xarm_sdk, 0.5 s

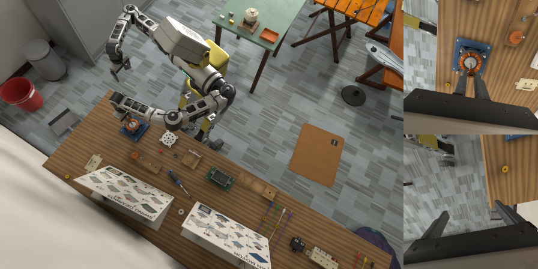R 306 -358 162, 0 0 -100, 97 26 0, 105. L 465 -104 152, 0 0 -100, 97 25 0, 17. Base. Camera 600 582 1394, -27 -25 -93, -72 69 3
right.set_servo_cartesian([306.0, -357.7, 162.4, -179.8, 0.1, 105.1])
right.set_gripper_position(810)
left.set_servo_cartesian([464.8, -104.5, 152.1, -180.0, 0.0, 104.5])
left.set_gripper_position(129)
base.move(0.0, 0.0, 0.0)

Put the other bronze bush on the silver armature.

right.set_servo_cartesian([306.1, -357.5, 162.2, -179.8, 0.2, 105.1])
left.set_servo_cartesian([464.7, -104.6, 127.4, -180.0, 0.0, 104.6])
left.set_gripper_position(0)
